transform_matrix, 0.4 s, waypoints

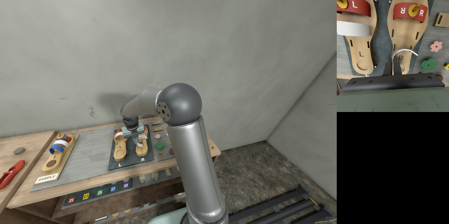R 486 213 72, 0 0 -100, 20 -98 0, 4. Base. Camera 17 129 624, 77 -19 -60, -24 -97 0
matrix: 0.980 0.197 0.001 0.486 0.197 -0.980 0.004 0.213 0.002 -0.004 -1.000 0.072; gripper: 0.004
base: 0.000 0.000 0.000

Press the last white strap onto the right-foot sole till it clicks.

matrix: 0.980 0.197 0.010 0.486 0.197 -0.980 0.002 0.213 0.010 0.000 -1.000 0.071; gripper: 0.017
